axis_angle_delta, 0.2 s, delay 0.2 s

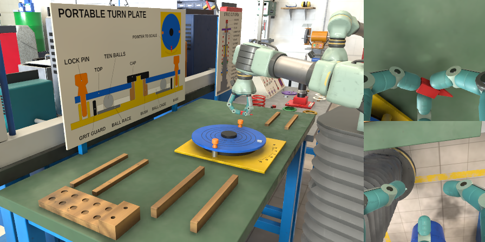R 342 -320 170, 0 0 -100, -38 -92 0, 54, tips 0 -35 147, 30 17 147, -30 17 147. L 576 -58 49, 0 0 -100, 8 -100 0, 15, tips 0 16 132, 12 -7 131, -14 -8 132. Base. Camera -113 993 424, 67 -68 -31, -71 -70 1

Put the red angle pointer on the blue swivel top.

right position: 0.0 0.0 0.0; gripper: 5.4; thumb: 0.0 0.0 0.0; index: 0.0 -0.1 0.0; middle: 0.0 0.0 0.0
left position: -6.1 6.1 3.6; rotation: 0.07 0.05 -1.00 6.5; gripper: 0.0; thumb: 0.0 -0.2 -0.1; index: -0.1 0.1 0.0; middle: 0.3 0.3 -0.2
base: 0.0 0.0 0.0
